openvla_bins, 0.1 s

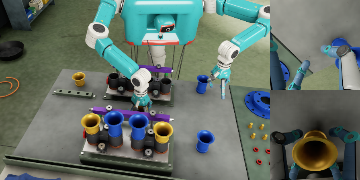R 26 106 1158, 0 73 68, -49 -59 64, 69, tips 0 -39 123, 43 0 123, 0 43 123, -43 0 123. L 412 -22 1194, 0 72 70, -100 2 -3, 34, tips 0 24 123, 96 0 109, 0 -23 123, -96 0 109. Base. Camera 916, 0 -72 -69

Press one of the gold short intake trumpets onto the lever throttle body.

128 130 130 128 128 128 95 128 132 128 126 128 128 128 126 128 130 128 128 128 128 128 128 128 128 69 128 128 128 128 128 128 128 128 128 128 128 128 128 128 128
